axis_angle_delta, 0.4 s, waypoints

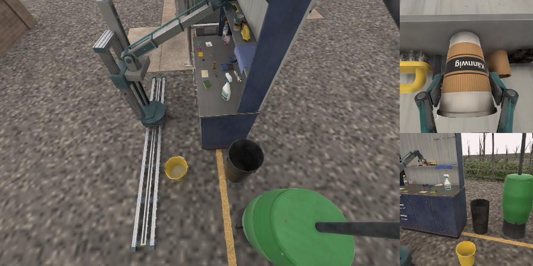R 1117 239 1373, 68 13 -73, -20 98 0, 73. Base. Camera 925 -1401 2069, -7 50 -86, 100 9 -2

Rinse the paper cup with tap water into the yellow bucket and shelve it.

position: 0.0 0.0 0.0; gripper: 9.6
base: 0.0 0.0 0.0
